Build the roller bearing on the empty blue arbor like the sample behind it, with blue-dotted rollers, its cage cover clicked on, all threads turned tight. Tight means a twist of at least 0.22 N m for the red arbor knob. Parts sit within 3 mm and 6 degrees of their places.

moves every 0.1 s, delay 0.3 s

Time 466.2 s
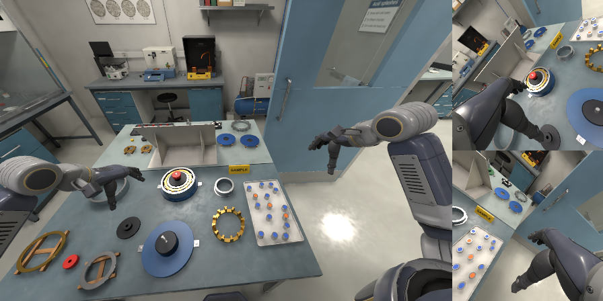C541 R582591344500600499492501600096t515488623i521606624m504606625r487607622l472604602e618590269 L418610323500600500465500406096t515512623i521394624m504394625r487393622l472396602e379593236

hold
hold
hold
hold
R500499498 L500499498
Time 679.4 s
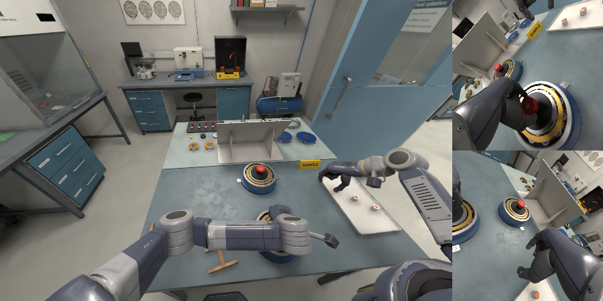C540 R605628344500600500436500577028t515517624i515576626m506543574r490540566l479539559e620593251 L552647311499600500473500404019t515476624i515427625m506457571r490460563l479460556e467610292

L500498502500507499500e493497505
L500498502501518499500m500500497r499499497l500499498
L500498502501526499500
L500498502500528499500
L500498503500528499500m500499498r500499499l500499499
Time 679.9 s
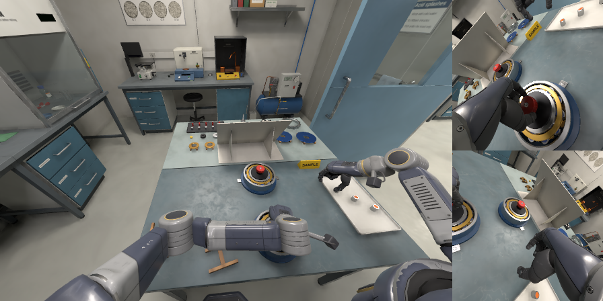C540 R605628345500600500436500577028t515517624i515576626m506543574r490540566l479539559e620593252 L552647311500600499469499405019t515475623i514425624m507457567r491460559l479460553e466610293

L501498502501528499500e481494508
L501498502501523499500
L501498502501516499500t505452474i511556468m500499499r500498499
L502498502501511499500
L502498502501510499500
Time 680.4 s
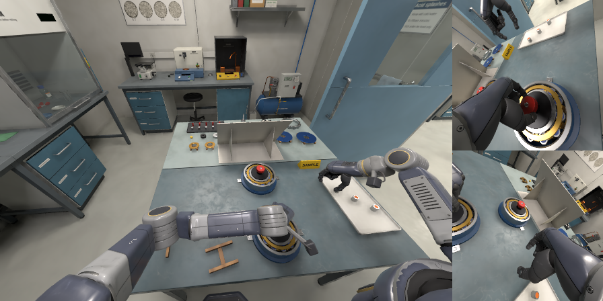C540 R606627345500600500436500577028t515517624i515576626m506543574r490540566l479539559e621593252 L552647311500600500424500435019t516475624i514426624m507456563r490458556l478458551e453608296

L502498502500510499500
L502498502500509499500
L502498501500514499500
L502498501501522499500
L502498501501527499500e496488508
